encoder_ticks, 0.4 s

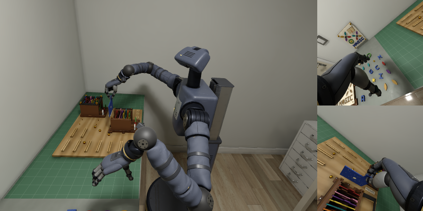R joints 101 51 -85 118 64 -85 65, 540 -188 262, 7 -6 -100, 100 1 7, 0, tips 15 42 124, 23 54 126, 6 54 125, -10 42 56, -22 42 51. L joints 6 62 35 121 70 -103 13, 407 455 246, 0 0 -100, -100 0 0, 96, tips 15 12 123, 21 -106 124, 4 -106 125, -13 -107 122, -28 -104 102. Torso joints 653. Base. Camera 305 902 784, -7 -88 -46, -100 4 7
3196,2626,1086,3386,2772,1079,2791,0,15,42,124,23,54,126,6,54,125,-10,42,56,-22,42,51,2118,2749,2452,3428,2841,873,2198,96,15,12,123,21,-106,124,4,-106,125,-13,-107,122,-28,-104,102,653,0,0,2048

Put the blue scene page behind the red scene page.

3176,2695,1086,3436,2759,1094,2773,0,17,59,117,22,46,122,5,46,121,-10,42,56,-22,42,51,2117,2748,2452,3428,2841,873,2197,96,15,12,123,21,-106,124,4,-106,125,-13,-107,122,-28,-104,102,653,0,0,2048
